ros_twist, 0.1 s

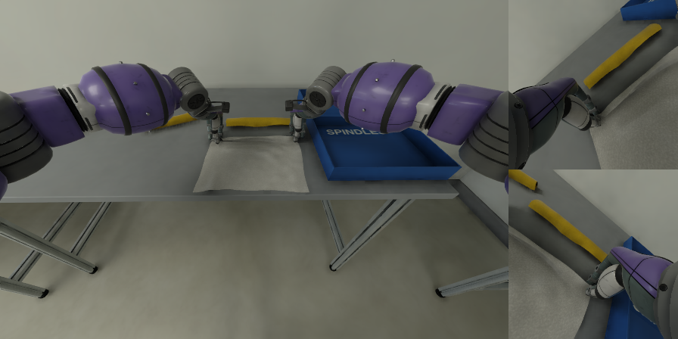R 695 -136 877, -2 0 -100, 99 10 -2, 0, tips 15 37 125, 22 51 126, 4 50 126, -13 47 122. L 686 121 878, -2 0 -100, -99 10 2, 0, tips 15 -36 125, 21 -50 125, 4 -48 126, -12 -47 122. Base. Head 0 46. Camera 187 0 1239, 70 0 -72, 0 -100 0

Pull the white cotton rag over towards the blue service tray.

right_twist: {linear: {x: 0.014, y: 0.000, z: -0.001}, angular: {x: 0.00, y: 0.00, z: 0.00}}
right_gripper: {position: 0.018}
right_thumb: {thumb_x: -0.005, thumb_y: -0.150, thumb_z: 0.015}
right_index: {index_x: 0.005, index_y: 0.171, index_z: 0.020}
right_middle: {middle_x: 0.000, middle_y: 0.131, middle_z: 0.010}
right_ring: {ring_x: -0.015, ring_y: 0.157, ring_z: 0.010}
left_twist: {linear: {x: 0.017, y: 0.004, z: -0.001}, angular: {x: 0.00, y: 0.00, z: 0.00}}
left_gripper: {position: 0.021}
left_thumb: {thumb_x: 0.000, thumb_y: 0.165, thumb_z: 0.015}
left_index: {index_x: 0.000, index_y: -0.160, index_z: 0.015}
left_middle: {middle_x: -0.005, middle_y: -0.156, middle_z: 0.010}
left_ring: {ring_x: -0.006, ring_y: -0.139, ring_z: 0.001}
cmd_vel: {linear: {x: 0.000, y: 0.000}, angular: {z: 0.00}}
head: {pan: 0.00, tilt: 0.00}
